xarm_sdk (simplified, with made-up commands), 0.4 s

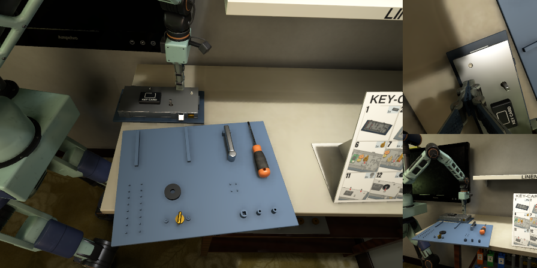R 352 360 64, -1 0 -100, 6 -100 0, 0. Base. Camera 506 -229 613, -7 59 -81, 99 17 3
arm.set_servo_cartesian([351.9, 359.5, 64.3, -179.8, 0.8, 3.6])
arm.set_gripper_position(0)
base.move(0.0, 0.0, 0.0)

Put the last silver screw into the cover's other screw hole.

arm.set_servo_cartesian([352.7, 359.9, 59.4, -179.8, 0.8, -6.9])
arm.set_gripper_position(10)
base.move(0.1, 0.1, 0.0)
